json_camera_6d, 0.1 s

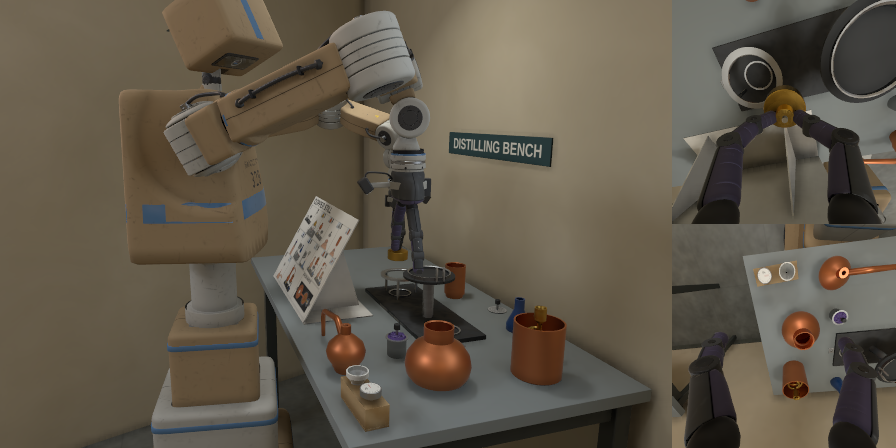R 123 52 916, 0 98 21, -14 -20 97, 126, tips 0 -74 146, 0 74 147. L 169 52 1426, 0 98 20, 9 20 -98, 16, tips 0 18 146, 0 -15 146. Base. Camera 525, -1 -98 -21
{"right": {"position": [0.123, 0.052, 0.916], "rotation": [-0.990, 0.033, -0.139, -0.143, -0.203, 0.969], "gripper": 0.126, "thumb": [0.000, -0.074, 0.146], "index": [0.000, 0.074, 0.147]}, "left": {"position": [0.169, 0.052, 1.426], "rotation": [0.996, -0.015, 0.090, 0.091, 0.201, -0.975], "gripper": 0.016, "thumb": [0.000, 0.018, 0.146], "index": [0.000, -0.015, 0.146]}, "base": [0.000, 0.000, 0.000]}

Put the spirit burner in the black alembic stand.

{"right": {"position": [0.123, 0.052, 0.916], "rotation": [-0.990, 0.034, -0.139, -0.143, -0.203, 0.969], "gripper": 0.126, "thumb": [0.000, -0.074, 0.146], "index": [0.000, 0.074, 0.147]}, "left": {"position": [0.180, 0.069, 1.474], "rotation": [0.992, -0.032, 0.121, 0.125, 0.203, -0.971], "gripper": 0.001, "thumb": [0.000, 0.008, 0.143], "index": [0.000, -0.002, 0.141]}, "base": [0.000, 0.000, -0.001]}
